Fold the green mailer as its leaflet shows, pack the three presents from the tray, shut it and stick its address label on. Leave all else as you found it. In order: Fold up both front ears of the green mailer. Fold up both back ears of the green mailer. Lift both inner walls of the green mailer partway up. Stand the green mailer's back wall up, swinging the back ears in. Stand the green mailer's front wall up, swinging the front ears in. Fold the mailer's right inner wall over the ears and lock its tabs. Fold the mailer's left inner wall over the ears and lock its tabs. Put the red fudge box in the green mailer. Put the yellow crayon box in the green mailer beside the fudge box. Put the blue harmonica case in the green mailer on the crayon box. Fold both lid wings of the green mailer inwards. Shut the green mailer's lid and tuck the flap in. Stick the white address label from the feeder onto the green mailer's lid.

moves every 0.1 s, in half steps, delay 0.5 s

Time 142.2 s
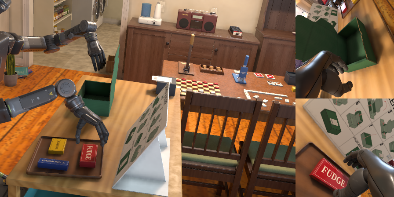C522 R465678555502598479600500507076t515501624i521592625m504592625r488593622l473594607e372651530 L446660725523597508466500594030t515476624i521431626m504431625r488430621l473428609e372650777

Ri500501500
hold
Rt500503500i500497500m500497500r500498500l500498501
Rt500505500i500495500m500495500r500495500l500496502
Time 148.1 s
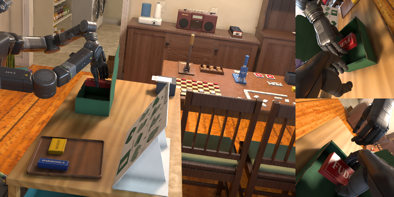C522 R454668691520598500500500600052t514513624i521580625m504581625r488581622l472577609e409644604 L446660725523597508466500594030t515476624i521431626m504431625r488430621l473428609e372650777

hold
hold
hold
hold
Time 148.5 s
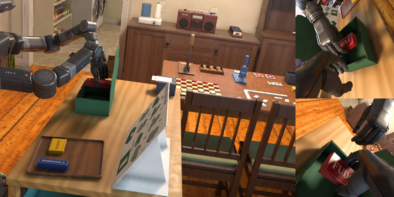C522 R454668691520598500500500600052t514513624i521580625m504581625r488581622l472577609e409644604 L446660725523597508466500594030t515476624i521431626m504431625r488430621l473428609e372650777

R498524492e499502488
R498552490502500500500e499514478
R500568490t502515498r500498500
R499568494
R498560498
R496550499
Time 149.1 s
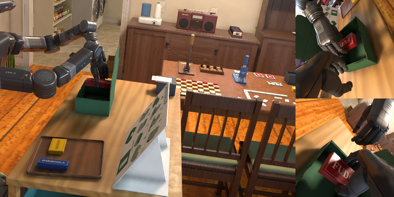C522 R454668691520598500500500600052t514513624i521580625m504581625r488581622l472577609e409644603 L446660725523597508466500594030t515476624i521431626m504431625r488430621l473428609e372650777

R498536498
R497526497 L498496498
R497512497
R498502498
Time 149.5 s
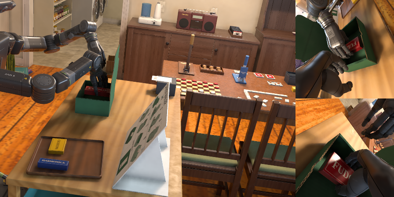C522 R455682689520598501500499600052t516513624i521580625m504581625r488580622l472577609e408651600 L446660725523597508466500594030t515476624i521431626m504431625r488430621l473428609e372650777

hold
Rt499515498r500498500
hold
hold
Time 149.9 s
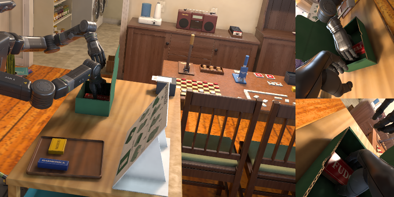C522 R455690689520598501500500600052t516513624i521580625m504581625r488580622l472577609e408655599 L446660725523597508466500594030t515476624i521431626m504431625r488430621l473428609e372650777

R497496497
hold
R499496496
hold
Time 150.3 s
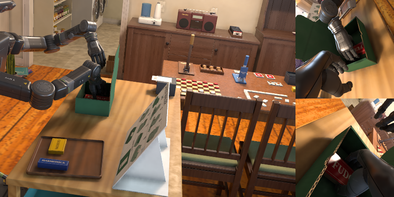C522 R455690689520598501500500600052t515513624i521580625m504581625r488580622l472577609e408654600 L446660725523597508466500594030t515476624i521431626m504431625r488430621l473428609e372650777

hold
hold
Rt500507500i500496500m500498500r500499500
Rt500501500i500499500m500499500r500499500
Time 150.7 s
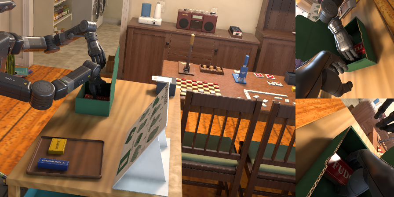C522 R455690689521598501500499600052t515513624i521580625m504581625r488580622l472577609e408655599 L446660725523597508466500594030t515476624i521431626m504431625r488430621l473428609e372650777

Rt500499500i500501500m500501500r500501500l500501500
Rt500499500i500502500m500502500r500502500l500502500
Rt500499500i500502500m500503500r500503500l500503500
Rt500498500i500503500m500503500r500503500l500504500
Rt500492500i500508500m500508500r500508500l500512499
Rt500491500i500508500r500509500l500513498
Rt500494500
Rm500502500l500503499
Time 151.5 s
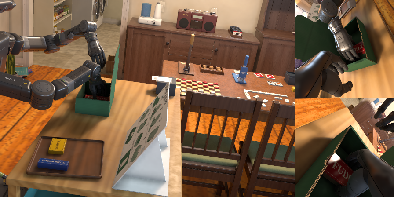C522 R455690689521598501500499600057t515511624i521582625m504582625r488582622l472579609e408654599 L446660725523597508466500594030t515476624i521431626m504431625r488430621l473428609e372650777

Rl500501500
hold
R498482498
R498456498
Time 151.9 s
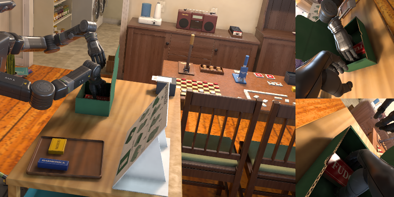C522 R455690689521598501500499600070t515504625i521589626m504589626r488589622l472590608e408654599 L446660725523597508466500594030t515476624i521431626m504431625r488430621l473428609e372650777

R498426498
R497404497500502500500e507444505
R495400485500506500500e506442492
R492418463500512500500e504456470
R487446435500522500500e501478440
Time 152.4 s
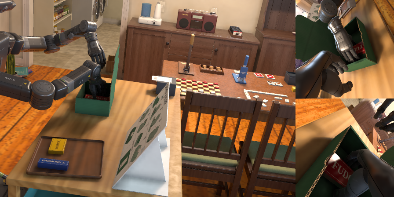C522 R455688689521598501500499600074t515502625i521591625m504591625r488592622l472594608e408653600 L446660725523597508466500594030t515476624i521431626m504431625r488430621l473428609e372650777

R484470409500530500500e494492411
R480490392500536500500
R478496386500540500500
R476498386500540500500
